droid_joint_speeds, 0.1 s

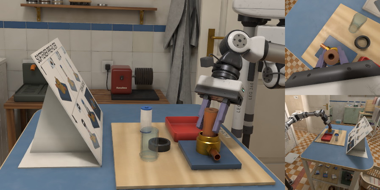R joints -43 101 78 103 -78 -79 127, 834 -101 95, 53 -9 -84, -17 -99 1, 32. Torso joints 512. Base. Camera 1633 107 371, -87 -43 -24, -45 89 3

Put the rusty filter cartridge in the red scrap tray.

[0.01, 0.03, -0.04, -0.03, -0.04, -0.03, 0.02, 0.77, 0.000, 0.000, 0.000, 0.00]
